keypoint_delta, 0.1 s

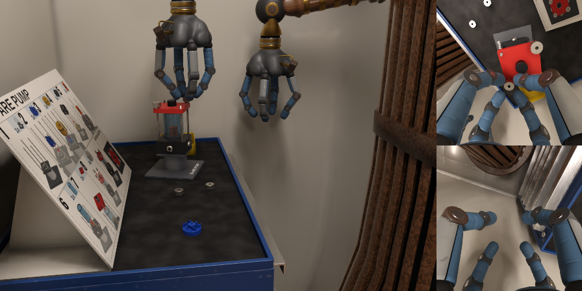R 141 279 1163, 0 100 0, -94 0 33, 66, tips 0 -43 179, 42 0 179, 0 42 179, -42 0 179. L -81 185 1000, 0 100 0, -93 0 -36, 27, tips 0 23 179, 24 0 179, 0 -23 179, -23 0 179. Base. Camera 382, -1 31 95, 100 2 0

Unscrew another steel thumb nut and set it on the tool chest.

R500500500504500498495500501i501500501m500501501r499500501 L501500500492500521507500481t500499500i500499500m500500500r500500500 B500500500
